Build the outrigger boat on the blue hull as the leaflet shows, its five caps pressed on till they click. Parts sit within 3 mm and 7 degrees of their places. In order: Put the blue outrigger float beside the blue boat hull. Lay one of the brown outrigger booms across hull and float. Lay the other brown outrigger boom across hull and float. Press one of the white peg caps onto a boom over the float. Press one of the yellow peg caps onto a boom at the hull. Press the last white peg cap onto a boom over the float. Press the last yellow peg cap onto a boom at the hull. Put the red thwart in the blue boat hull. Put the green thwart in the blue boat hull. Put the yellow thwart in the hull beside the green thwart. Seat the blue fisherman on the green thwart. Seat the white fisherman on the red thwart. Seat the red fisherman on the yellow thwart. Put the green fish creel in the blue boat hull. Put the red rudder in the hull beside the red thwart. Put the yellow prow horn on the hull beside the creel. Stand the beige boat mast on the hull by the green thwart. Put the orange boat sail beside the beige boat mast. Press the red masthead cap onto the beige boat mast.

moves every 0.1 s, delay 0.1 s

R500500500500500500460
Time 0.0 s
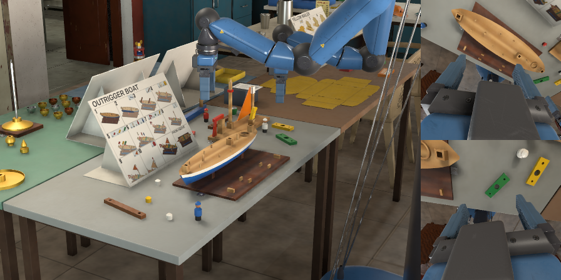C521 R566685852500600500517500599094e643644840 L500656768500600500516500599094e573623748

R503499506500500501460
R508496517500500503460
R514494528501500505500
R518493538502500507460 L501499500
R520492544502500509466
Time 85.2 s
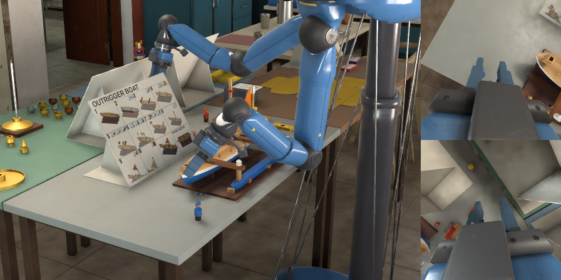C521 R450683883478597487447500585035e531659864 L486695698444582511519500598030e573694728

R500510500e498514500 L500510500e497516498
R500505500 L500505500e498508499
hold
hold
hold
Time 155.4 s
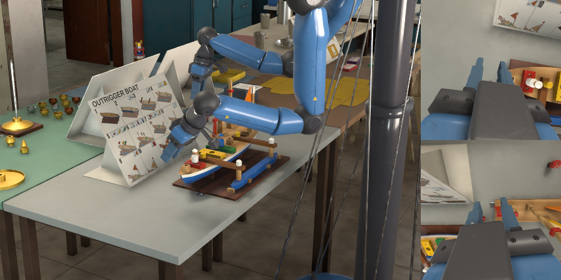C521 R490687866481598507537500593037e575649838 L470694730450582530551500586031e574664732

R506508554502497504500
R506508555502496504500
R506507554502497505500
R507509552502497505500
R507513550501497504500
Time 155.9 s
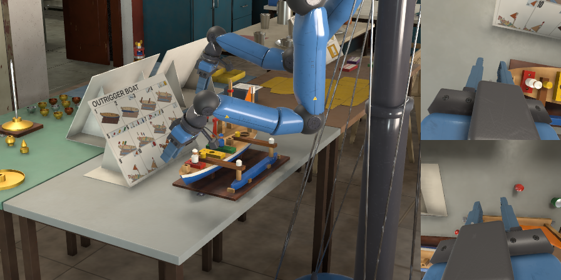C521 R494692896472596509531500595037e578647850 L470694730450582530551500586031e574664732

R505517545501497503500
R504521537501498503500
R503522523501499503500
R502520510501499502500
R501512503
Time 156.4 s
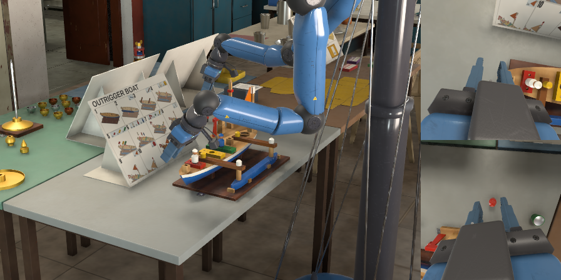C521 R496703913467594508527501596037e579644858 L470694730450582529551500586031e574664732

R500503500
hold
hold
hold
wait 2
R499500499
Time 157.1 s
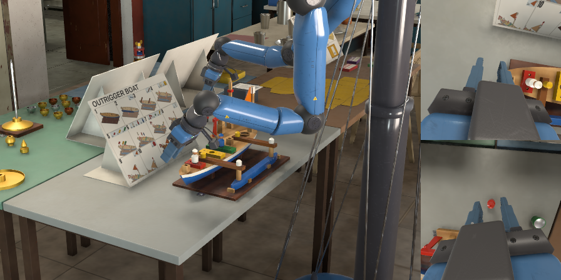C521 R496704913467594509527500596037e579644858 L470694730450582529551500586031e574664732

hold
hold
hold
R501511499
R501524497
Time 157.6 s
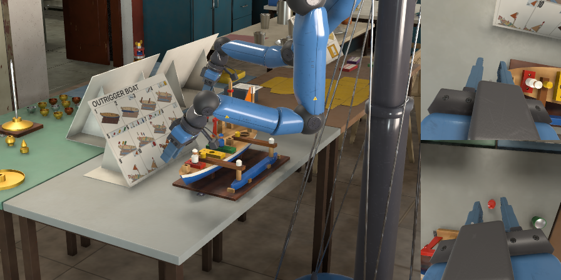C521 R496706913467594509527500596037e578643858 L470694730450582530551500586031e574664732

R501531497501500500500
R500532499
R500528500
R501521500
R501511500
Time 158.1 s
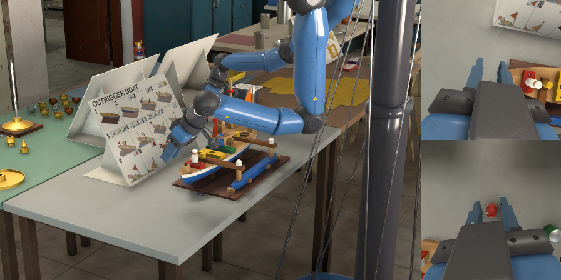C521 R496720912467594509527500596037e576642859 L470694730450582529551500586031e574664732

hold
hold
R501500500500500500472
R500500500
hold
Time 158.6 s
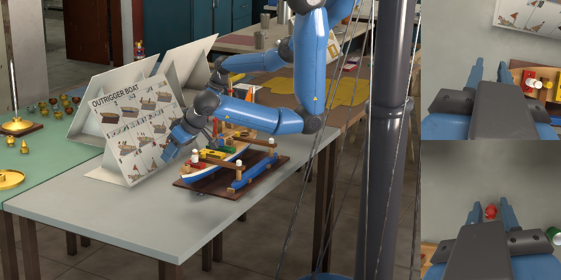C521 R496722912467594510527500596037e575641860 L470694730450582530551500586031e574664732

hold
hold
hold
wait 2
R500488500500499500500
R500475498500497500500
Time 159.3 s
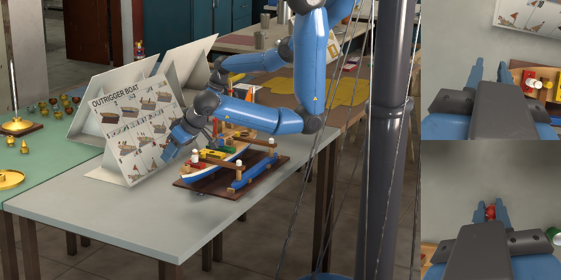C521 R496722912467594509527500596021e576641860 L470694730450582529551500586031e574664732

R501464493500493500500
R501457485500490500500
R501457474499488500500
R501462464499486500500
R501470456500485500500
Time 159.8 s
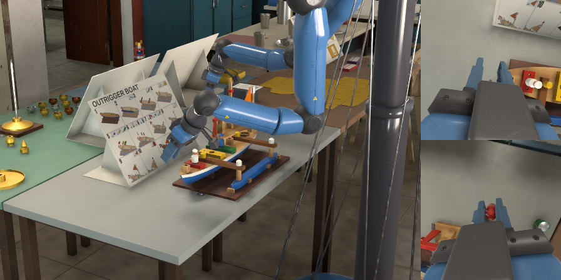C521 R497701903466594504511500599021e582648853 L470694730450582529551500586031e574664732

R501477451500484500500
R502482447499484499500
R502485446499483499500
R502487445499483500500
R503489444499483500500
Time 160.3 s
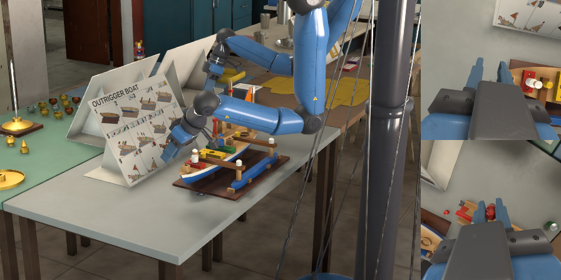C521 R497690879466594495483499599021e585653844 L470694730450582529551500586031e574664732

R503492444499482500500
R502494444499482500500
R502496444499482500500
R503497444500482500500
R504499444500483500500
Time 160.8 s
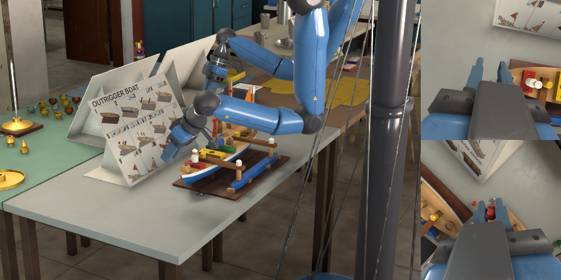C521 R499685845470594483449500586021e589656833 L470694730450582529551500586031e574664732

R503500445499483499500
R503499445499483499500
R503499445499483500500
R504500446499483500500
R504500446500484500500
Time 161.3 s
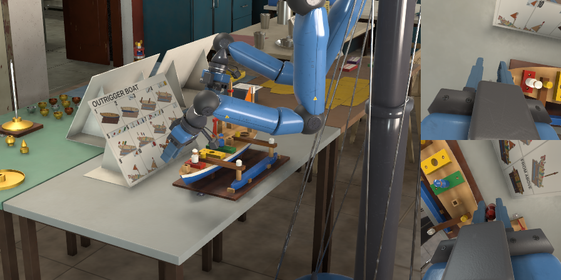C521 R500685814478594474424500565021e588657824 L470694730450582529551500586031e574664732

R503499446500485500500
R503500445499485500500
R504504446499485500500
R504508449500486500500
R503515457500488500500
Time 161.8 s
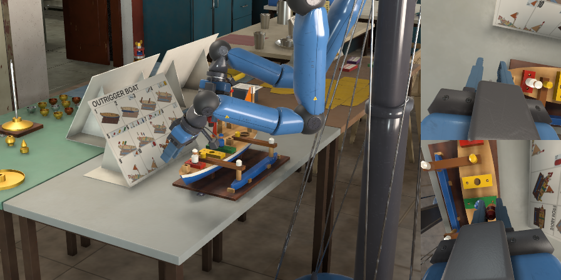C521 R502686784487594469408500540021e584655815 L470694730450582529551500586031e574664732

R503522468499490500500
R501524483499494501500
R500522495500497501500
R501513500500499500500
hold
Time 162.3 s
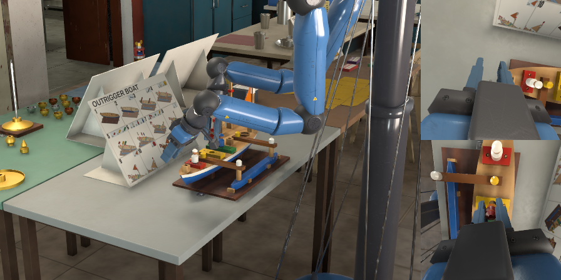C521 R503698772491594467404500527021e584654812 L470694730450582530551500586031e574664732

hold
hold
R499505500499500500500
R499510500
R500510500
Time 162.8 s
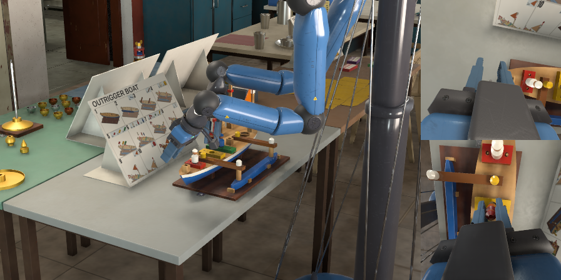C521 R502700772491594466404501527021e584654813 L470694730450582530551500586031e574664732

R500508500500500501500
R500509500
R501509500
R500505500
R500502500
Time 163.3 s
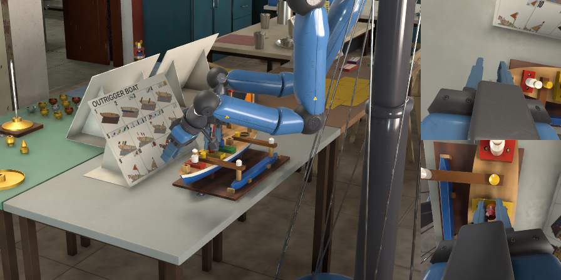C521 R502705772490594466404500527021e585655813 L470694730450582530551500586031e574664732

hold
hold
R500500500500500500510
hold
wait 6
R501492500
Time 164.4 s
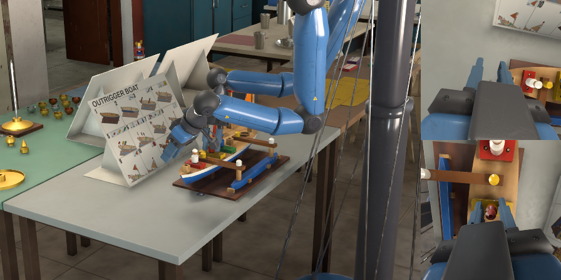C521 R502705772490594466404500527031e585655813 L470694730450582530551500586031e574664732

R501483500
R500475500
R499469502500501500519
R498464514500508499500
R497464528501515499500
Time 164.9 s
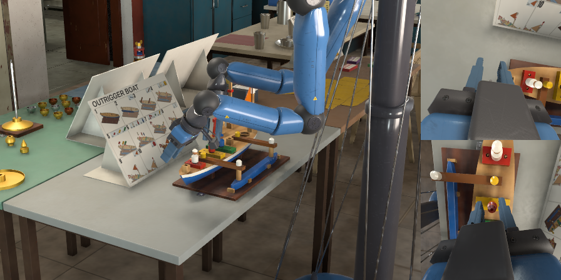C521 R502692773489594467404500530031e584654813 L470694730450582530551500586031e574664732

R496476540501518499500
R495489548501518499500
R495498551501518499500
R495501550501519499500
R495502548502519499500
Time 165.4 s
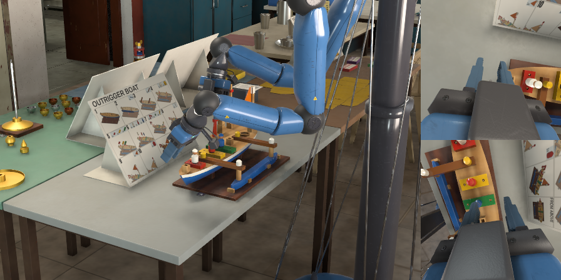C521 R500683797480594473420501560050e587656820 L470694730450582530551500586031e574664732

R495503546502518499500
R496503546501518499500
R496502545501519499500
R496502544501519499500
R496502544501519499500
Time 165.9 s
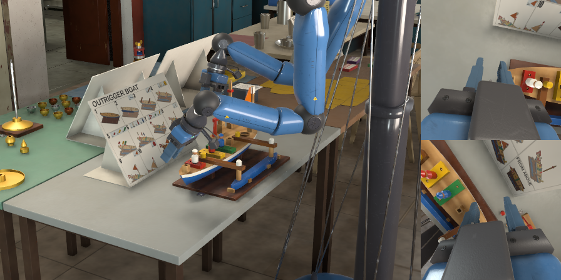C521 R498685823475595483447501585050e588656827 L470694730450582530551500586031e574664732

R497502543501519499500
R498503542501518499500
R499503542501518499500
R500502542501519499500
R503501542501519498500
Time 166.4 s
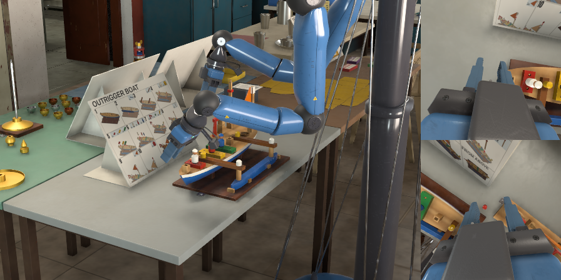C521 R497686847472596494480501598050e587655833 L470694730450582530551500586031e574664732

R505502541501518498500
R507502541501518499500
R508502540500519499500
R510502540500519499500
R512502540500518499500
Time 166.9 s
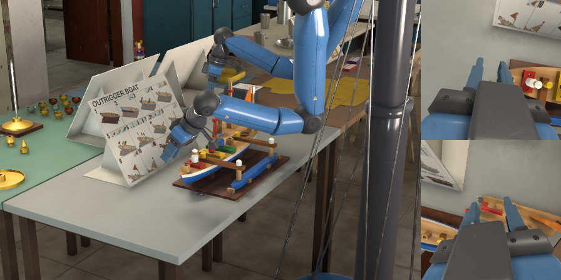C521 R501688870475597504516501599050e586654839 L470694730450582530551500586031e574664732

R513502540500518499500
R514502540500519499500
R515502540500519498500
R515502540500518498500
R515501540500518499500
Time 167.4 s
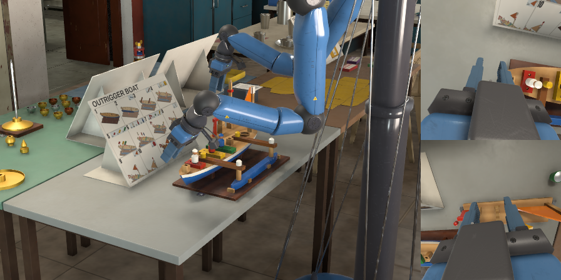C521 R509689892480597511550500587050e586652847 L470694730450582530551500586031e574664732

R515502541499519499500
R516503542499519499500
R516502543500518499500
R516504543500518499500
R517507543499519499481
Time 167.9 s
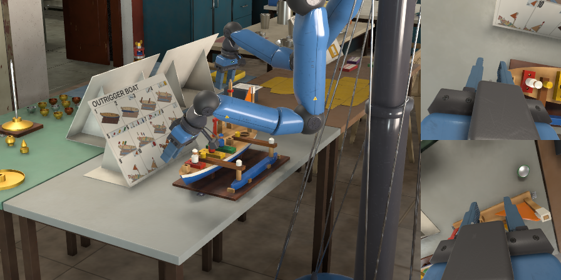C521 R517691916487598516577500564050e585648857 L470694730450582530551500586031e574664732

R516515542499519499500
R515523539500518499500
R512531529500516500500
R507535518499514500520
R504531509500512500500
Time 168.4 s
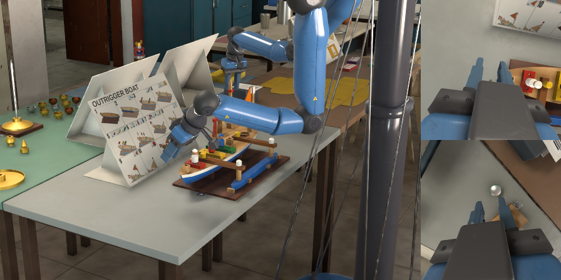C521 R526703936494598517594500534031e583641868 L470694730450582530551500586031e574664732

R501523503500508500500
R500513500500504500500
R500503500
hold
hold
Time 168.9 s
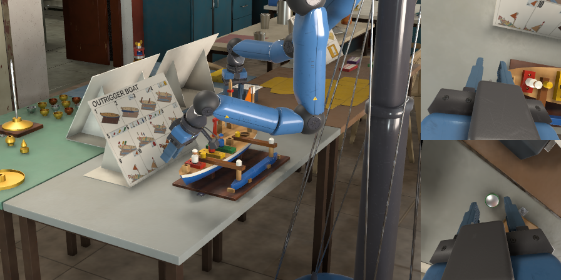C521 R526712937496599517597500524050e582639869 L470694730450582530551500586031e574664732

hold
hold
R500508500
R500516501
R501521501
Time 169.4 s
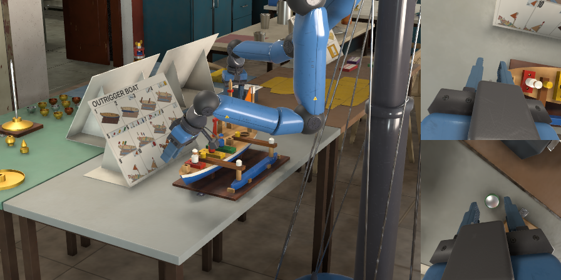C521 R526715937496599517597500524050e581638870 L470694730450582530551500586031e574664732

R500521501
R500518500
R500514499
R500507499
R500501500
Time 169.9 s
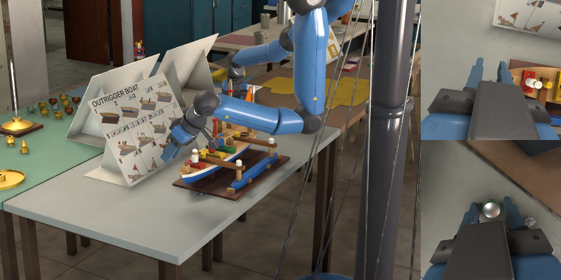C521 R526724937496599517597500524050e578633874 L470694730450582529551500586031e574664732

hold
R500500500500500500472
hold
hold
hold
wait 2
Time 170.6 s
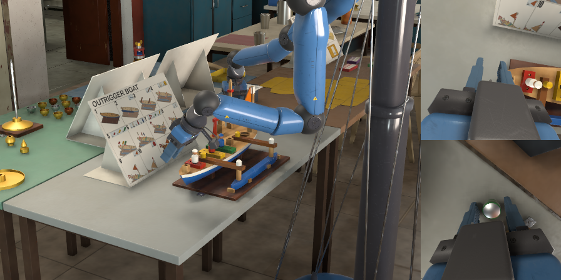C521 R526724937496598517597500524050e578633874 L470694730450582529551500586031e574664732

hold
hold
hold
hold
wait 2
R500488500500499500500
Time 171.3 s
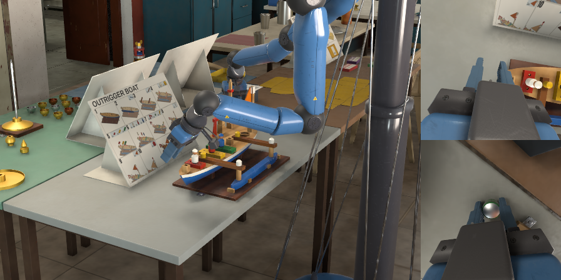C521 R526724937496598517597500524032e578633874 L470694730450582530551500586031e574664732

R500474500500498500500
R501462500500497500500
R501453500500496500500
R500448500500495500500
R500446500500494499500
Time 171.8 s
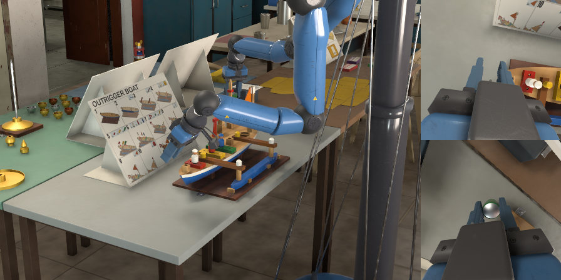C521 R526702937494598517595501531032e583641868 L470694730450582530551500586031e574664732

R500446499500493499500
R500445498499493500500
R501446492499494500500
R501450484500494500500
R501459470502493501500
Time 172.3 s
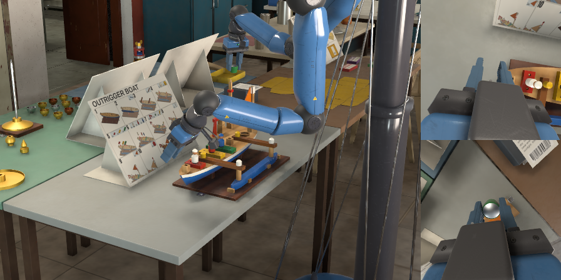C521 R526673934492598517591501542032e582641868 L470694730450582529551500586031e574664732

R502469458504492503500
R502482451505492505500
R501493448506493507500
R501500446505493507500
R502502445504492505500
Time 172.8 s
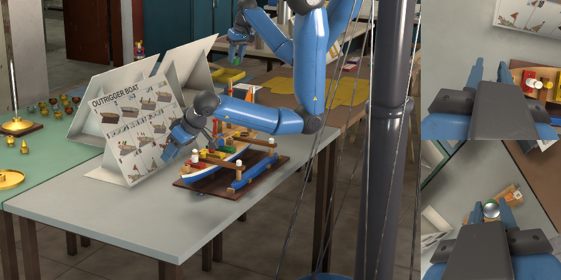C521 R527664907479595525584505555032e591653850 L470694730450582529551500586031e574664732

R502502445502492504500
R502502445501492504500
R502502445501492504500
R502502445500492503500
R502503444499492503500
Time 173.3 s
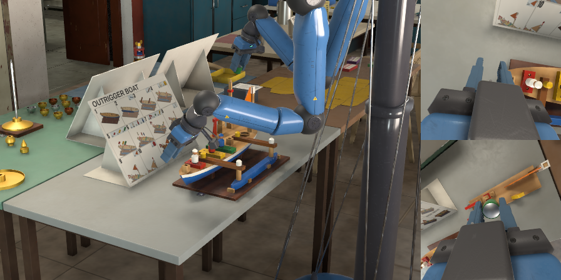C521 R528665877468592524574508567032e602661834 L470694730450582529551500586031e574664732

R502503444499492503500
R502502444498492502500
R502503444498492502500
R503505444497493501500
R503508444496493499500
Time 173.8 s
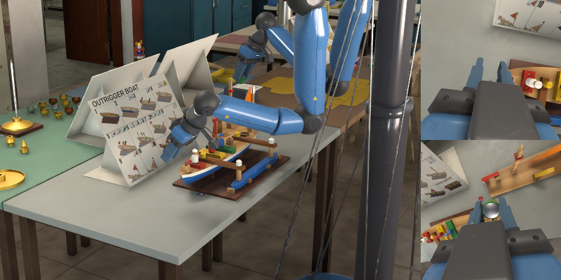C521 R529667846462591517564513576032e613663825 L470694730450582529551500586031e574664732

R504517448497492496500
R505528454497493492500
R505539465498494487500
R504547476500494485500
R503548487500494487500
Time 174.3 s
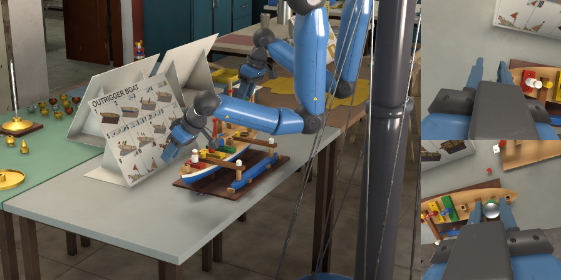C521 R531684824477597510555504583032e616663823 L470694730450582529551500586031e574664732

R503544496500495491500
R502535500500497496500
R501524500
R501512499
R501504499
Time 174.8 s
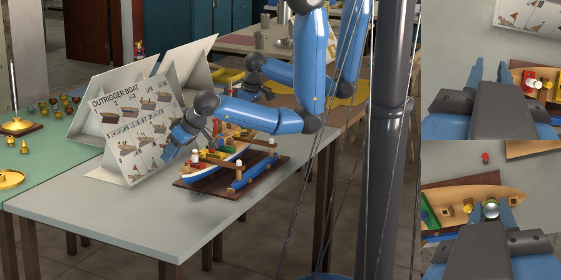C521 R532701823485598509551500586032e618664823 L470694730450582529551500586031e574664732

R500500500
hold
hold
hold
R500505500499500499500
R500510499
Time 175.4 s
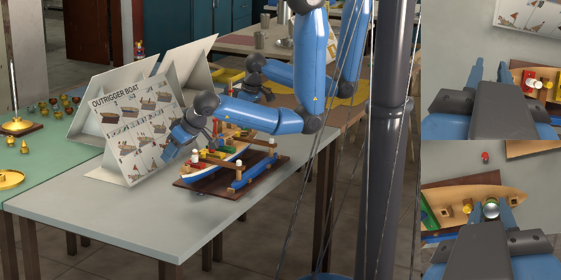C521 R531702823485599509551500586032e618664823 L470694730450582530551500586031e574664732

R500510499
R501508500
R500507500
R500505500
R500502500
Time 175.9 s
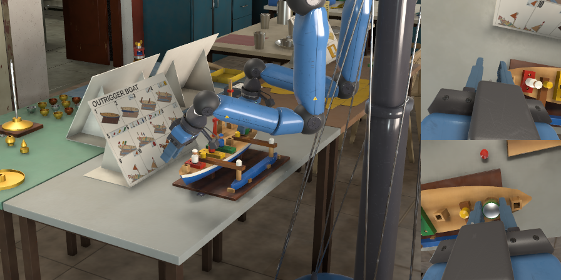C521 R532707823486599508551500586032e618664823 L470694730450582530551500586031e574664732

hold
R500500500500500499500
hold
hold
R500501500500500500513
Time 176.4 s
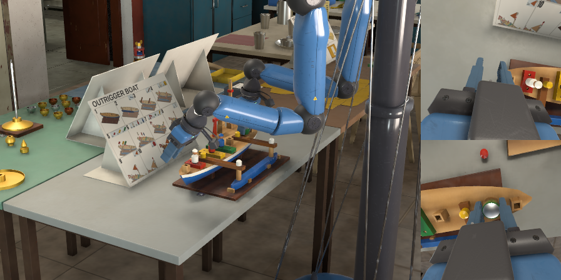C521 R532707823486599508551500586032e618664823 L470694730450582530551500586031e574664732

hold
hold
hold
hold
hold
R500490500 L504500511499503499500
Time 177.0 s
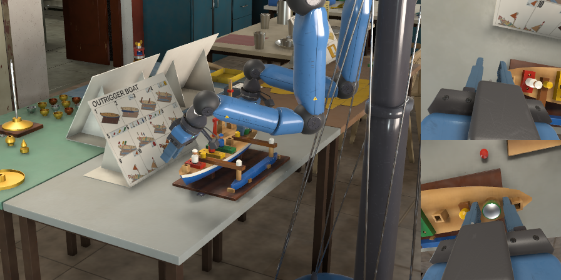C521 R531707823486599508551500586045e618664823 L470694730450582530551500586031e574664732

R501480502 L508500524499506498500
R506477512501500502500 L511500536498509497500
R511480523502500504500 L513501544497512496500
R516486533503500505500 L516501550497514496500
R519492540503500505500 L517501552497516496500
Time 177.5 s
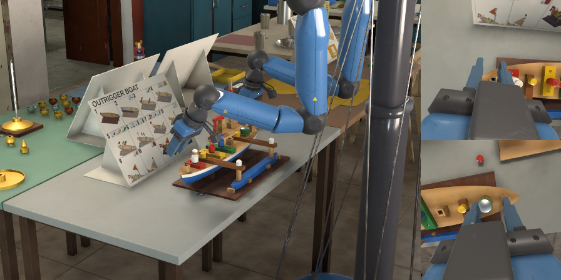C521 R535697830482598510551500586045e623664823 L475694747460585533564501577031e576663731

R519495542503500505500 L516501551496517495500
R518497540504500505500 L516501550495517495500
R516498535504500505500 L516501550495517496500
R514498531503500504500 L515501549495517496500
R511498525502500503500 L514501548495517496500
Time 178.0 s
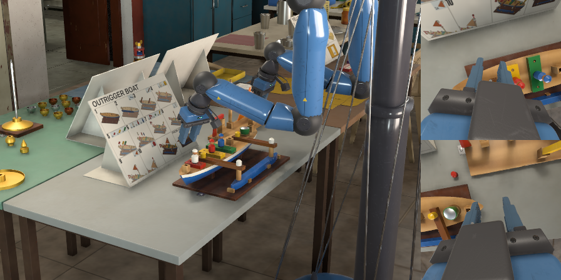C521 R545695851473595515551501586045e634663819 L485695776478591534585501553031e569664730

R508499518502500502500 L515501547495518496500
R504500510 L515501546495518497500
L514501546494517498500
L514501546494517498500
L514500546494517498500
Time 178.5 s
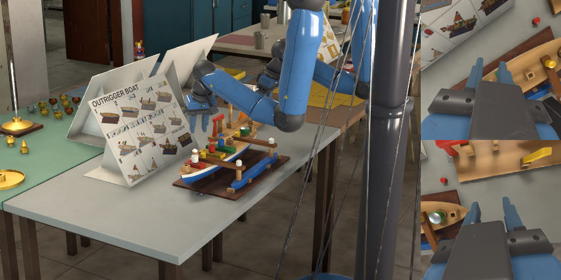C521 R548695858471594517551500586045e636663818 L492696799492595529597501525031e559663737

L513500545494517499500
L513500546494517499500
L514500547494517500500
L514500547494517500500
L514500547494517501500
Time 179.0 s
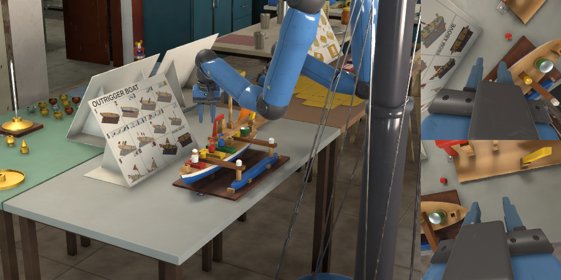C521 R548695858471594517551500586045e636663818 L501696827502599516599500489031e547657759

L513500548494517501500
L514500549494516502500
L513500549495515502500
L512500545496514502500
L510499540497511502497
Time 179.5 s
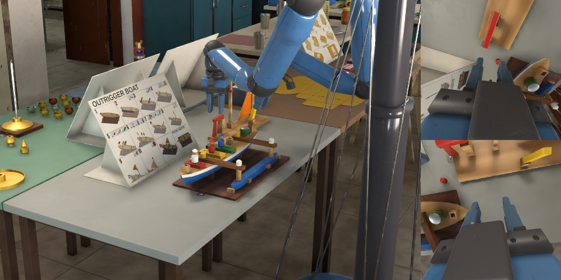C521 R548695858471594517551500586045e636663818 L509697854502600504591500459031e543643783

L508499531498508502500
L506499522499506501500
L504499511499503500500
L501499503500501500500
hold
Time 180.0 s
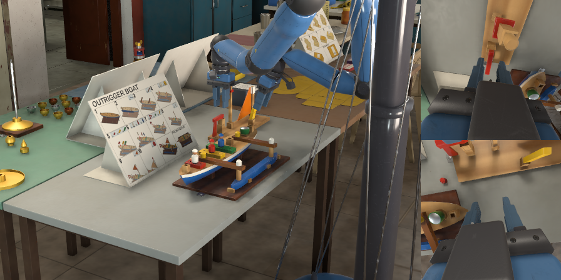C521 R548695858471594517551500586045e636663818 L512697867500600499586499448028e543634793

hold
hold
hold
L499513500
L499526500500499501500
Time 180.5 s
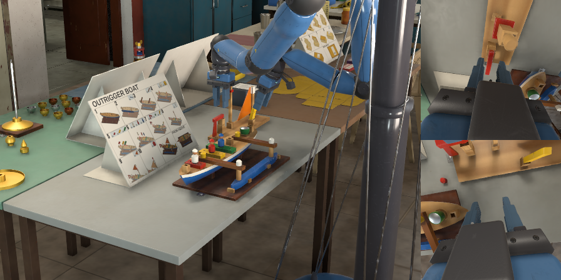C521 R548695858471594517551500586045e636663818 L512699867500600500585500448028e543634793

L500527500
R500499500 L500522501
L500512500
hold
L500500500
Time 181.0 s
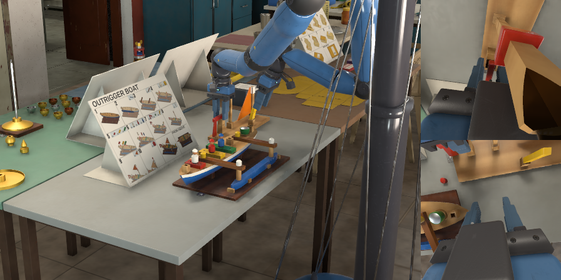C521 R548695858471594517551500586045e636663818 L512709867499600500586500449028e542632795

L500500500500500500472
hold
hold
hold
hold
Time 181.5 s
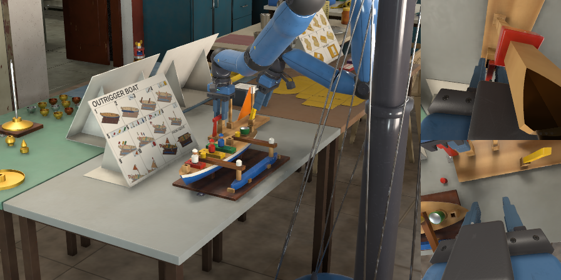C521 R548695858471594517551500586045e636663818 L512709867500600500586500449012e542632795

hold
hold
R500500500
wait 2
L500483500
L498467497
L491467483
